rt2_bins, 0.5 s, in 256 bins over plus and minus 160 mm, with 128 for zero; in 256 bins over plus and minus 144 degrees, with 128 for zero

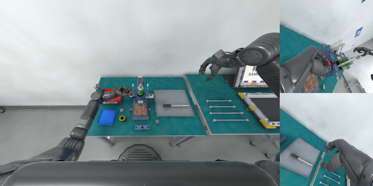R 442 -345 1107, 0 0 -100, 100 1 0, 40, tips 15 19 125, 24 74 126, 6 75 125, -10 40 66, -21 39 60. L 455 62 941, -34 -94 3, -94 34 9, 4, tips 15 -33 124, 16 -60 125, 7 -44 68, -10 -40 60, -21 -40 55. Base. Head 0 52. Camera 69 -1 1444, 61 0 -79, 0 -100 0

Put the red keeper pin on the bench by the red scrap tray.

0 128 128 128 128 128 128 148 128 128 128 128 128 128 128 128 128 128 128 128 128 128 128 130 128 145 128 128 128 255 128 128 128 128 128 128 128 127 125 127 127 126 128 127 126 128 128 128 128 128
